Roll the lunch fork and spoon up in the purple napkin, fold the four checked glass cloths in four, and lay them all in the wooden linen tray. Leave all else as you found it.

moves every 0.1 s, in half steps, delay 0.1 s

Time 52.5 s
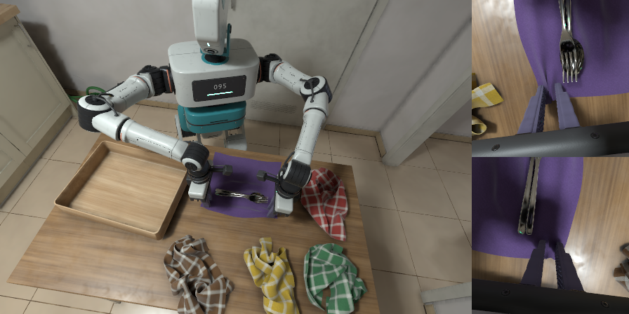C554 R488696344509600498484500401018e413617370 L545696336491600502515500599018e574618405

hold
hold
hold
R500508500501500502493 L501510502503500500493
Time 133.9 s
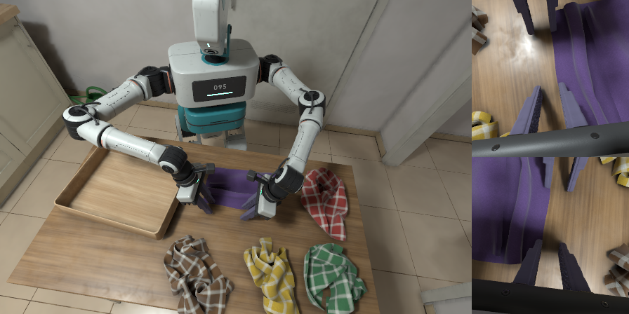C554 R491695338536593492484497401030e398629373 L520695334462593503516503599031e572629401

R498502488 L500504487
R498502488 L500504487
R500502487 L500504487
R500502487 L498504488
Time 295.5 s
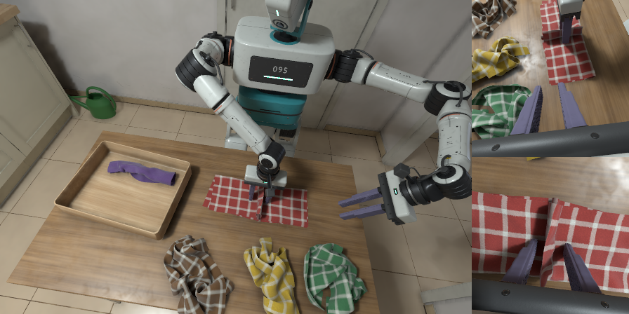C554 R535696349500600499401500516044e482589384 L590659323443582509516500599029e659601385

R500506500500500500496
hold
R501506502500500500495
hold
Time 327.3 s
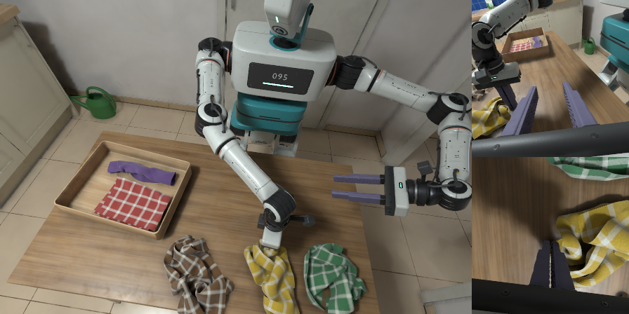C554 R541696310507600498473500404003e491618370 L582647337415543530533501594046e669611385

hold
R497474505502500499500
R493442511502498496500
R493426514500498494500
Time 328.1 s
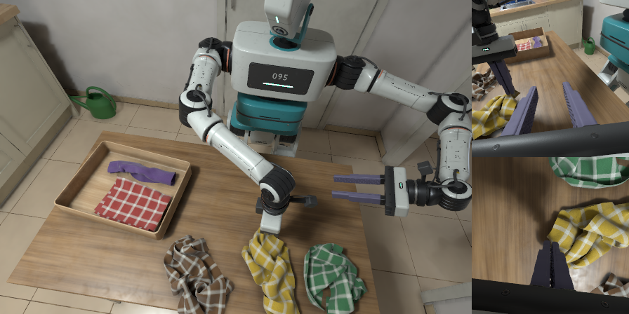C554 R539673314513599498475501403003e479606371 L582647336415542530533500594046e669611385

R490430519498500494500
R488430520498498491500
R487430522497496490500
R484432521495496488500
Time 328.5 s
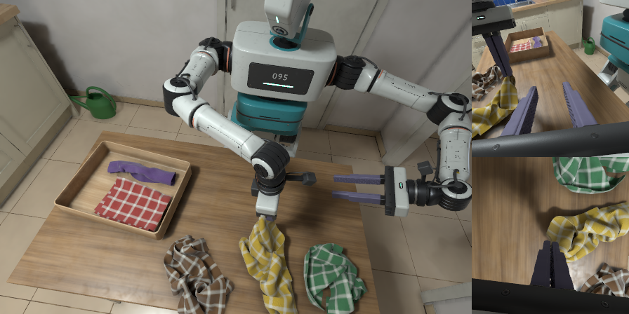C554 R536657318519598495476500403003e469599374 L582647336415542530533500594046e669611385

R484432524497498490500
R484432524497498490500
R484432524497498490500
R482432526497498490500
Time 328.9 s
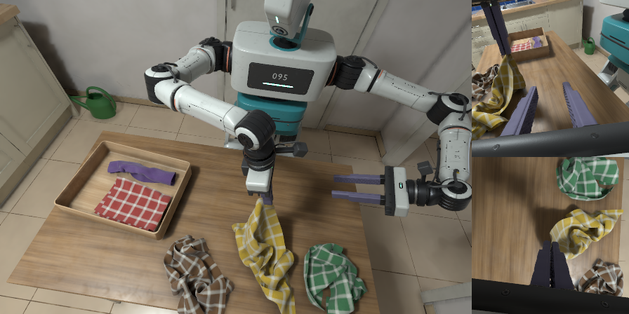C554 R532642324527596492478498403003e459594378 L582647336415542530533500594046e669611385

R482432526495498488500
R481432524495498488500
R482432526497498490500
R482432526495496491500 L502502506
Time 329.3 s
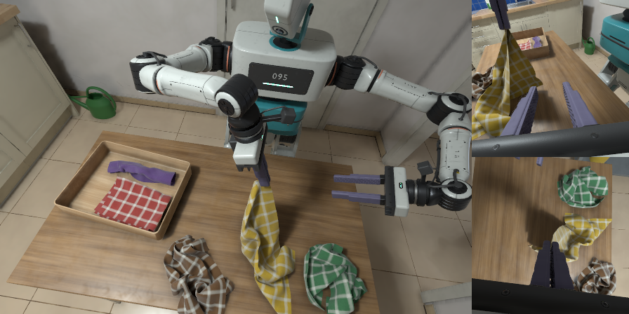C554 R528627329535593488479496402003e451590383 L582647336415543530533500594046e669611385

R482432526495496491500e472478526 L505502512
R481432524495498488500e472476529 L502502514501498502500
R480432525495498488500e474484525 L496504514501498504500
R475436526497498490500e475490524 L489506512501496507500
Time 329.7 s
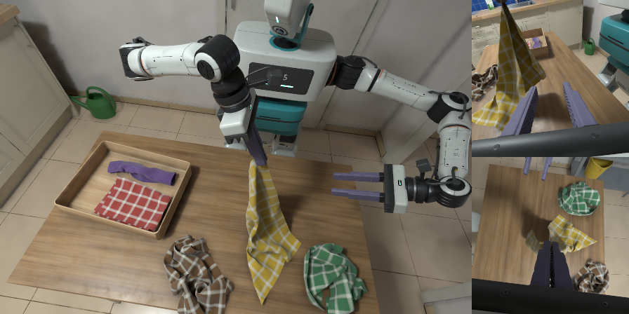C554 R524613334542589485480494402003e446586388 L583647339414542529532500595046e671611387

R475438526497496490500 L483506511501496507500
R472438526495496488500 L479506510502496506500
R469436529495498488500 L477504509504496507500
R469438529495498488500 L476506512502496509500
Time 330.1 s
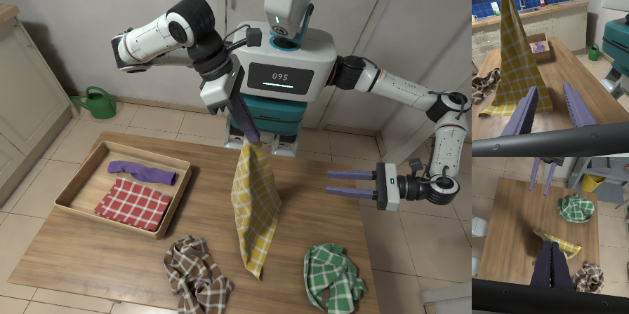C554 R518597341551584483481492402003e439584395 L578648342411536527529500596046e672613390

R468438527495496488500 L476506512501496507500
R468438527494496487500 L475506511502496506500
R466440529495498488500 L477506509502496506500
R465442530495498488500 L477506509501496507500
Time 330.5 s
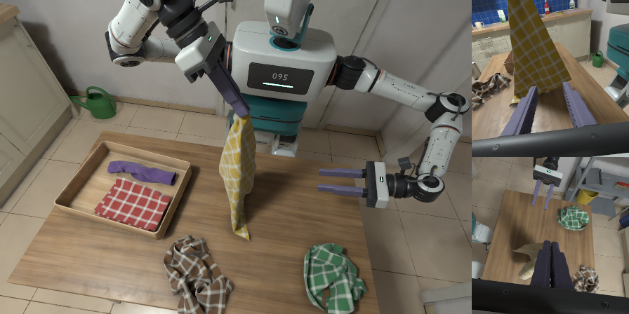C554 R510584347559578481482489402003e434583400 L573650344408531525526501596046e673615391

R465442530495496488500 L478506511501496507500
R462444530495496488500 L478508511504496507500
R459448529495498488500 L477506509504496507500
R458452531495498488500 L475506511501496507500
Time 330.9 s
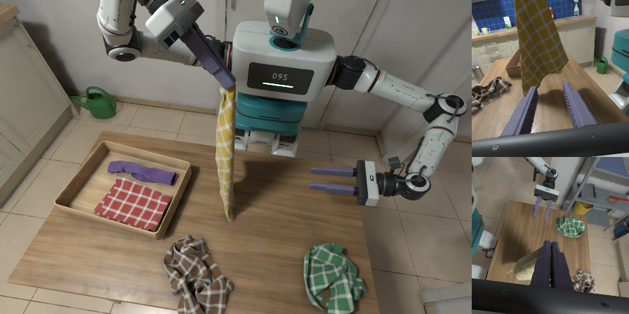C554 R502571354567571479483487402003e431583405 L567651346406525523523500597046e673617391

R453456532497498487500e481498530 L475506511501496507500
R450458534498498488500 L478506511502496506500
R452464533498498488500 L478506511502496506500
R472480519 L478506511501496507500
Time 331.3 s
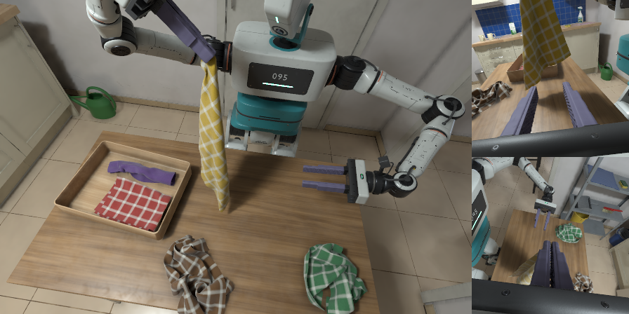C554 R491562361573564478483486402003e426583411 L562653349404520520520500598046e673619391

R491494505 L477506509501496507500
L477508509504496507500
L479506510504496507500
L487504506
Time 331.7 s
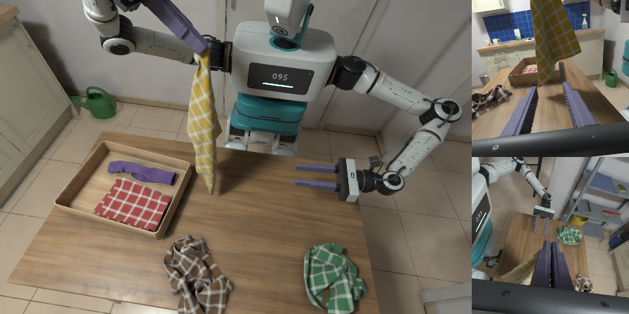C554 R490561362574564479484487402003e426583412 L557654351403514517517500598046e673621391

Le500492497
L500500500
hold
hold
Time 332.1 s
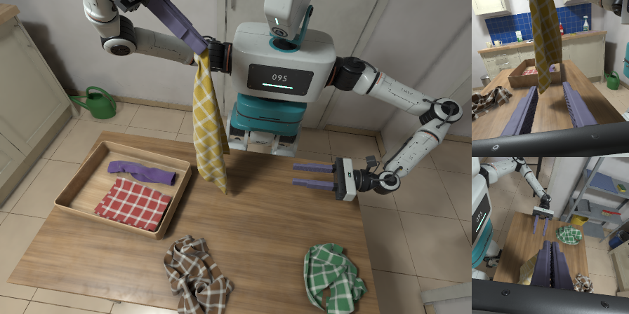C554 R490561362574564479484486402003e427583411 L556654351402514517517500599046e672620390

hold
hold
hold
hold
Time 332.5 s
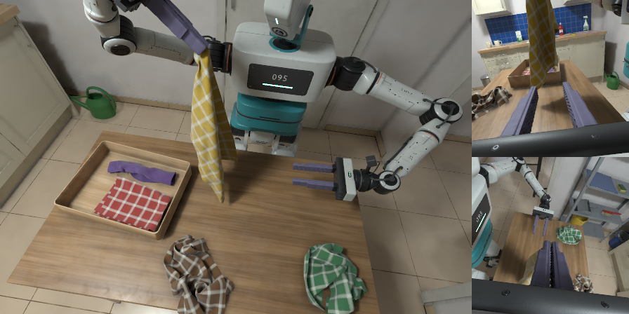C554 R490561362574564479484486402003e427583411 L557654351402514517517500599046e672620390

hold
hold
hold
hold
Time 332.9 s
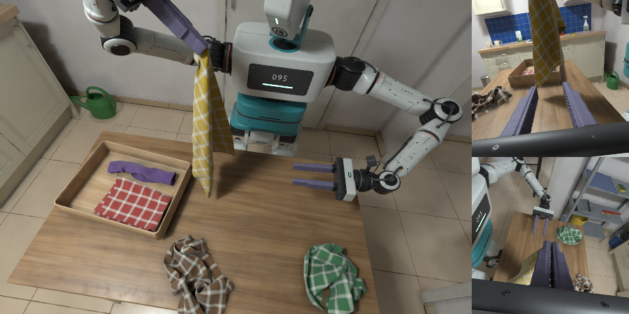C554 R490561362574564479484487402003e427583411 L557654351402514517517500599046e672620390

hold
hold
hold
hold
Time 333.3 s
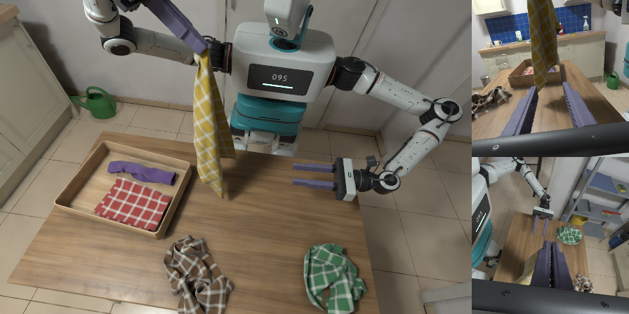C554 R490561362574564479484487402003e427583411 L557654351402514517517500599046e672620390

hold
hold
hold
hold
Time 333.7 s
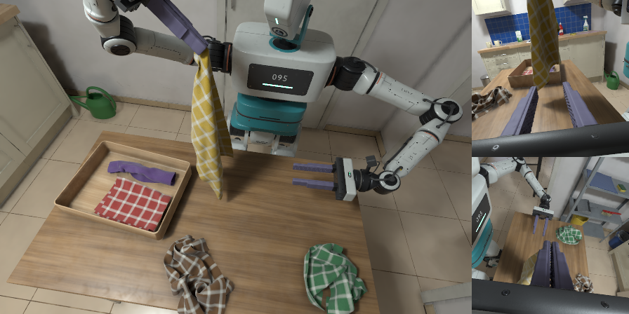C554 R490561362574564479484487402003e427583411 L557654351402514517517500599046e672620390

hold
hold
hold
hold
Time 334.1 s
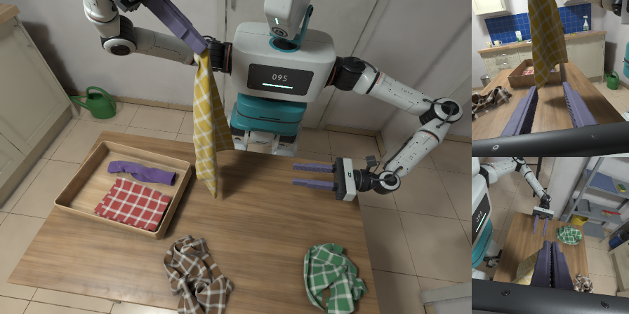C554 R490561362574564479484486402003e427583411 L557654351402514517517500599046e672620390

hold
hold
hold
hold
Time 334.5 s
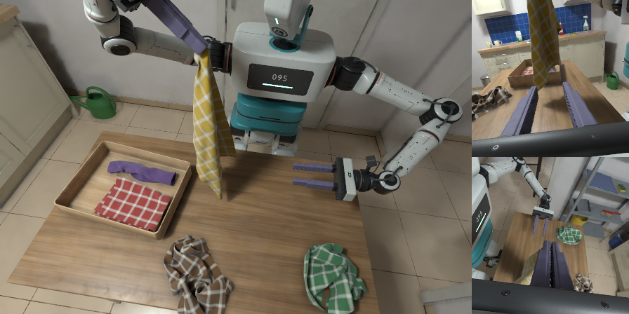C554 R490561362574564479484486402003e427583411 L557654351402514517517500599046e672620390

hold
hold
hold
hold
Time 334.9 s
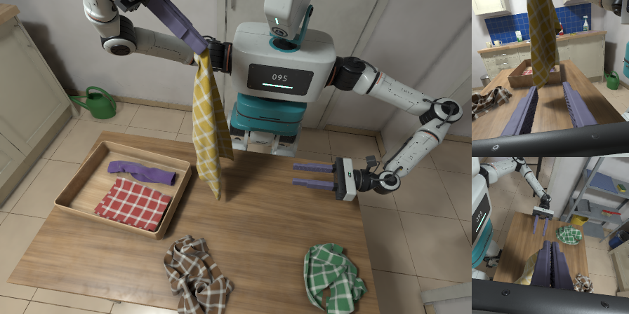C554 R490561362574564479484486402003e427583411 L557654351402514517517500599046e672620390

hold
hold
hold
hold
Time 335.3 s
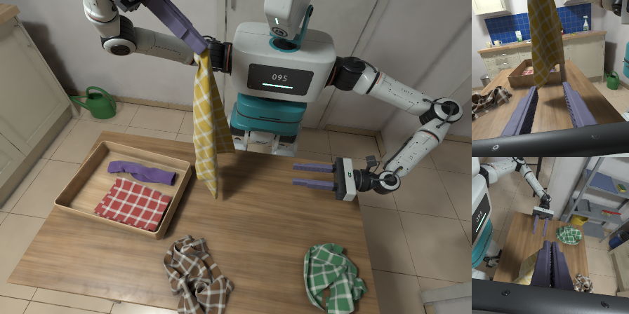C554 R490561362574564479484486402003e427583411 L557654351402514517517500599046e672620390

hold
hold
hold
hold
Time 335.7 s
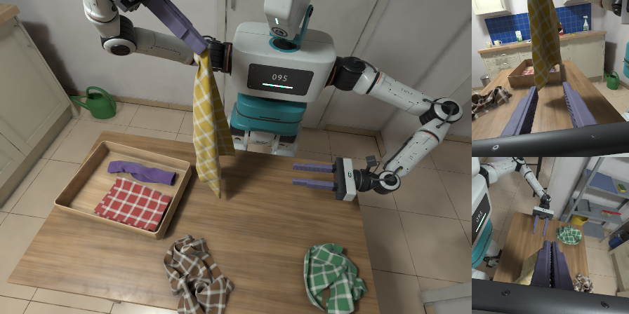C554 R490561362574564479484486402003e427583411 L557654351402514517517500599046e672620390

hold
hold
hold
hold
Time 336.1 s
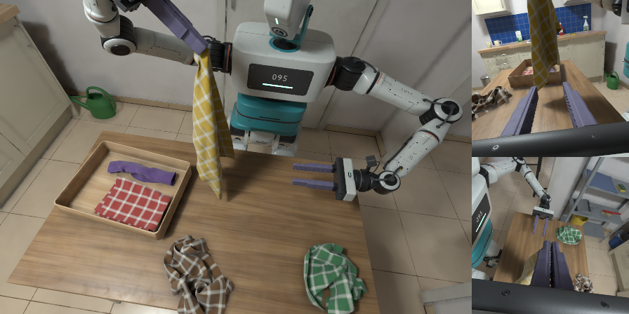C554 R490561362574564479484486402003e427583411 L557654351402514517517500599046e672620390

hold
hold
hold
hold
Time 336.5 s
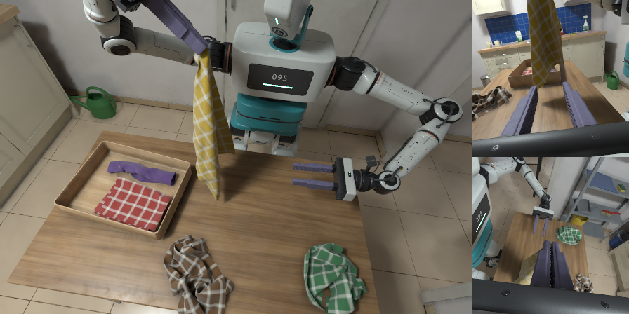C554 R490561362574564479484486402003e427583411 L557654351402514517517500599046e672620390

hold
hold
hold
hold
hold
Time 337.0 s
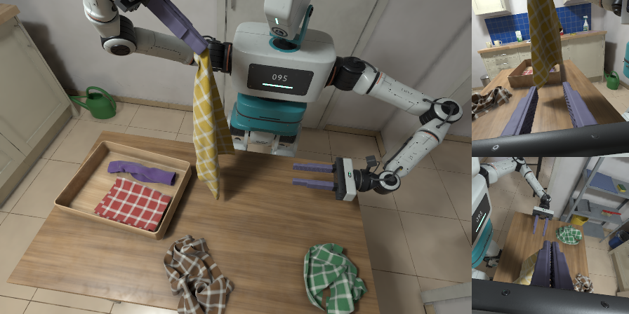C554 R490561362574564479484486402003e427583411 L557654351402514517517500599046e672620390

hold
hold
hold
hold
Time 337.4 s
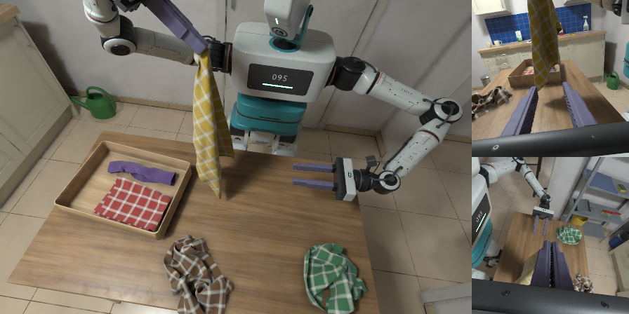C554 R490561362574564479484486402003e427583411 L557654351402514517517500599046e672620390

hold
hold
hold
hold
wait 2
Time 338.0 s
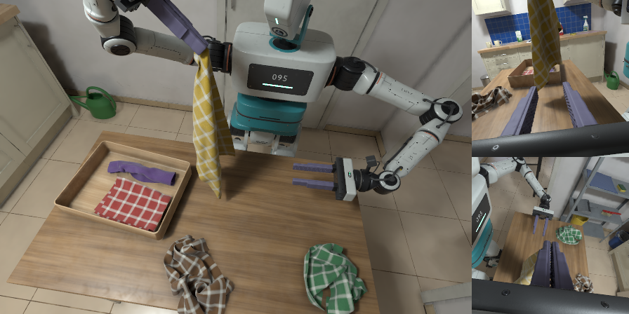C554 R490561362574564479484486402003e427583411 L557654351402514517517500599046e672620390

hold
hold
hold
hold
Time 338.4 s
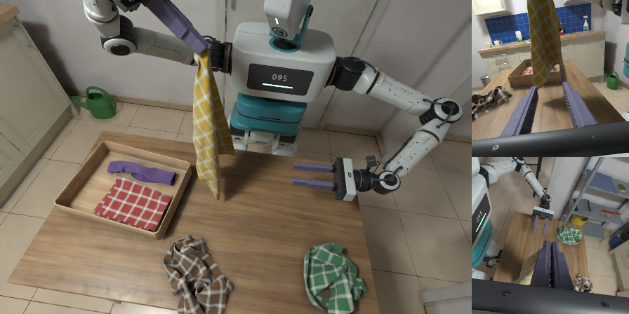C554 R490561362574564479484486402003e427583411 L557654351402514517517500599046e672620390

L477498517500496500497
L455496533500494500500
L448494541500494500500
L450494540498494501500
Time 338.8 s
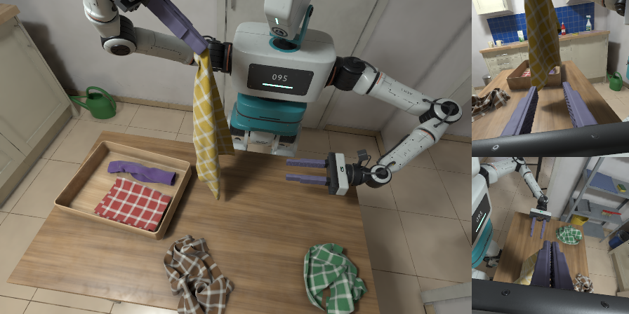C554 R490561362574564479484487402003e427583411 L550654356402514514514500599043e672621390

L449494538498494501500
L449496538500494500497
L449496536500492500500
L448498534500494500500
